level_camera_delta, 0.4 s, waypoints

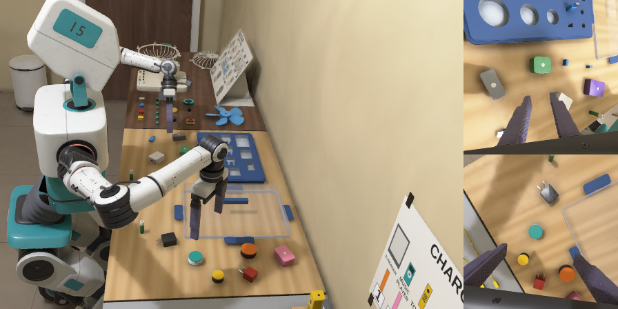R 19 929 1053, 0 100 0, 47 0 88, 128. L -159 1010 1694, 9 85 -52, 8 -53 -84, 36. Base. Camera 1091, 5 55 84, 100 -10 0

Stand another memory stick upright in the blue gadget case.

R500500500 L462502526487450549500 B500500500
